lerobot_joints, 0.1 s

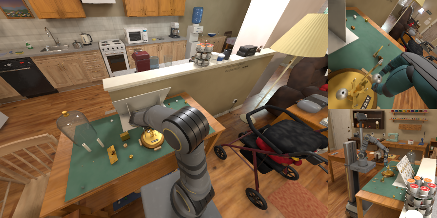R joints -14 12 7 119 -46 62 137, 436 18 141, 17 1 -99, 7 -100 0, 9, tips 13 24 104, 13 54 105, 6 37 53. Torso joints 582. Base. Camera 17 129 709, 68 -27 -68, -37 -93 0
{"j1.pos": -14.0, "j2.pos": 12.1, "j3.pos": 6.7, "j4.pos": 118.8, "j5.pos": -46.4, "j6.pos": 61.8, "j7.pos": 137.1, "grip.pos": 11, "thumb_x.pos": 12.8, "thumb_y.pos": 24.0, "thumb_z.pos": 103.9, "index_x.pos": 12.7, "index_y.pos": 53.7, "index_z.pos": 104.9, "middle_x.pos": 5.6, "middle_y.pos": 37.3, "middle_z.pos": 53.3, "t1.pos": 581.6, "forward.pos": 0.0, "left.pos": 0.0, "turn_left.pos": 0.0}

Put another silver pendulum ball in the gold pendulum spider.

{"j1.pos": -14.8, "j2.pos": 16.4, "j3.pos": 6.3, "j4.pos": 120.3, "j5.pos": -48.6, "j6.pos": 58.4, "j7.pos": 142.5, "grip.pos": 0, "thumb_x.pos": 13.4, "thumb_y.pos": 33.1, "thumb_z.pos": 101.3, "index_x.pos": 14.3, "index_y.pos": 45.3, "index_z.pos": 102.5, "middle_x.pos": 5.6, "middle_y.pos": 36.8, "middle_z.pos": 53.9, "t1.pos": 581.7, "forward.pos": 0.0, "left.pos": -0.1, "turn_left.pos": 0.0}
